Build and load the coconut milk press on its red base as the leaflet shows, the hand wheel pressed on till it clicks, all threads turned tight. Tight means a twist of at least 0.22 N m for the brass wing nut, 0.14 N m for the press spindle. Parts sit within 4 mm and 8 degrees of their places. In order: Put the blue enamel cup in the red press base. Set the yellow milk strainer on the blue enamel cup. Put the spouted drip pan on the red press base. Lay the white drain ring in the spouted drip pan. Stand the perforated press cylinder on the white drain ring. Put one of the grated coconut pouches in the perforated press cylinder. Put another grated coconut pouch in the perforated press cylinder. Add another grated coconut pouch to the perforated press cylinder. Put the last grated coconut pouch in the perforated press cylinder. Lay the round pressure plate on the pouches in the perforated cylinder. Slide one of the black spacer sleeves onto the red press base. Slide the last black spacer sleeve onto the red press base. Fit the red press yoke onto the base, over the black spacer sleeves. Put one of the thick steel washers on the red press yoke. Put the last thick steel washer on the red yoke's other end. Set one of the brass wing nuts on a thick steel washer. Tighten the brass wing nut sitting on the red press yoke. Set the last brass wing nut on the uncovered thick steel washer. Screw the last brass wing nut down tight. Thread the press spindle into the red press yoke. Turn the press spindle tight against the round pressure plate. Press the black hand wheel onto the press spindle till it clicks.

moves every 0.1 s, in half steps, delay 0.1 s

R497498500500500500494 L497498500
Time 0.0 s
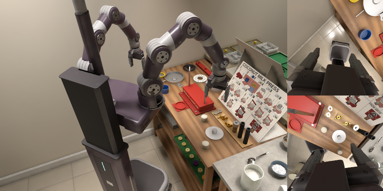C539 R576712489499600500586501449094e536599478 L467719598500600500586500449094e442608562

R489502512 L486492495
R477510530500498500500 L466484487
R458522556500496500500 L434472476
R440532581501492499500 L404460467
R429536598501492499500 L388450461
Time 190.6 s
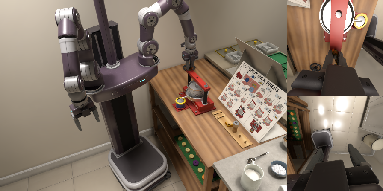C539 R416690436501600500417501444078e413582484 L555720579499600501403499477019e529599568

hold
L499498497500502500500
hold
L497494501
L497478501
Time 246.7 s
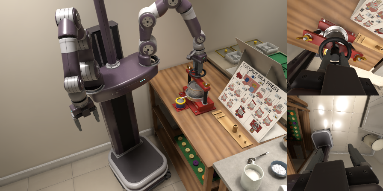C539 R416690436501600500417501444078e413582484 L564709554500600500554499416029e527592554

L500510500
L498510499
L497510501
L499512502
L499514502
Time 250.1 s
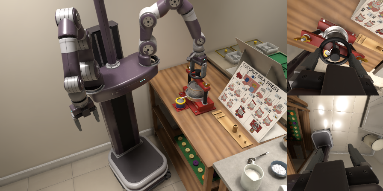C539 R416690436501600500417501444078e413582484 L564712554500600500554500416090e529594553

L497464498500502500500
L487444479500518500500
L472434452500538500500
L459432431500554500500
L451432420499564502500
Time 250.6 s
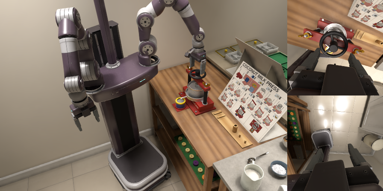C539 R416690436500600500417500444078e413582484 L561702549501600500542500409090e520588551

Re500502500 L450436417499566502500e439462482
L453438421499564502500
L461450435499552502500
L471466454498536503500
L483480472498522503500
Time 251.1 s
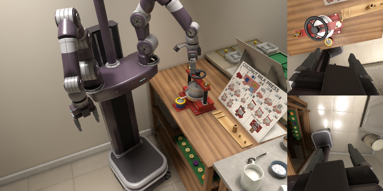C539 R416690436500600500417501444078e413582484 L550686529501600501489501401090e503580548

hold
hold
hold
hold
hold
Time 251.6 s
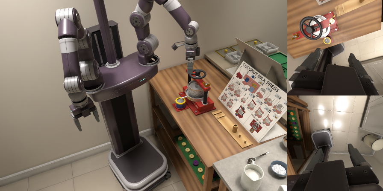C539 R416690436501600500417501444078e413582484 L548684526500600500480500402090e501579548

hold
hold
hold
hold
hold
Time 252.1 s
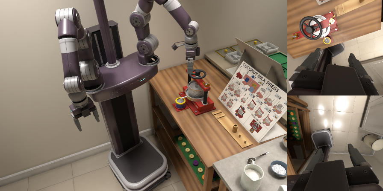C539 R416690436501600500417501444078e413582484 L548684526500600500480500402090e501579548

hold
hold
hold
hold
hold
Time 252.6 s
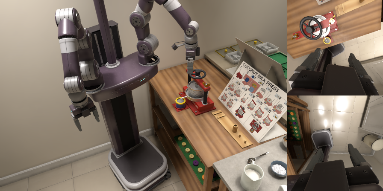C539 R416690436501600500417501444078e413582484 L548684526500600500480500402090e501579548

done
